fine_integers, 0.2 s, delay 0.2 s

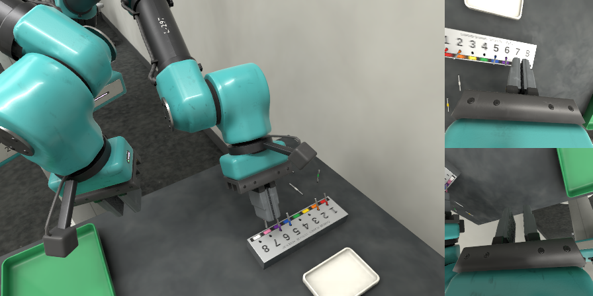R 694 -197 131, 4 26 -96, -75 -63 -21, 17. L 859 -66 75, 44 -28 -85, -45 -89 6, 2. Camera 995 -351 467, -46 62 -64, 83 56 -6
69390,-19656,13072,-26179,11955,1044,1695,85946,-6566,7471,27907,-6417,7562,195

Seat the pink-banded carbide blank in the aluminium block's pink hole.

69421,-19680,13050,-26199,11982,1072,1695,86361,-6804,6823,28328,-6792,7699,0
